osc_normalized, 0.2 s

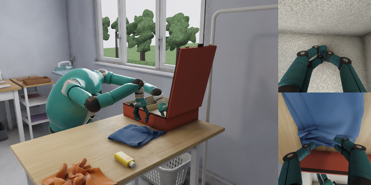R 573 -211 93, 10 4 -99, -89 46 -7, 50, tips 0 -34 146, 12 33 147, -12 33 147. L 723 -42 20, 47 -30 -83, -54 -84 -1, 0, tips 0 -2 141, 12 -3 144, -12 10 136. Base. Camera 951 -1545 624, -28 93 -25, 96 28 -1

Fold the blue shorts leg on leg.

[0.155, 0.001, -0.006, 0.027, 0.021, -0.012, 0.21, 0.000, 0.000, 0.000, 0.000, 0.000, 0.000, 0.000, 0.000, 0.000, 0.000, 0.000, 0.000, 0.000, 0.000, 0.000, 0.99, 0.000, 0.000, 0.000, 0.000, 0.000, 0.000, 0.000, 0.000, 0.000, 0.000, 0.000, 0.000]
